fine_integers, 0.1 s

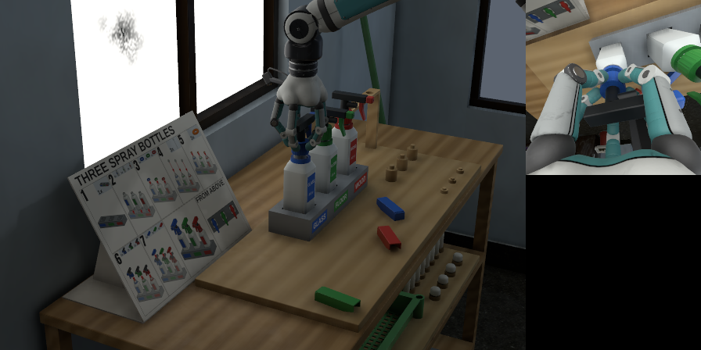R 676 100 225, 0 0 -100, -93 -36 0, 32, tips 0 -25 147, 24 -8 147, 15 19 147, -14 18 147, -24 -8 147. Base. Camera -51 1645 882, 43 -81 -40, -88 -47 1
67623,10027,22506,-25850,17811,-22,3191,0,-2505,14658,2367,-809,14678,1462,1861,14717,-1417,1831,14679,-2415,-803,14706,0,0,0

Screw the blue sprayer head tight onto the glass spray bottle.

67622,10001,22315,-25857,17815,3,3313,0,-2599,14658,2397,-888,14637,1487,1937,14695,-1384,1882,14664,-2459,-905,14705,-5,-13,-1
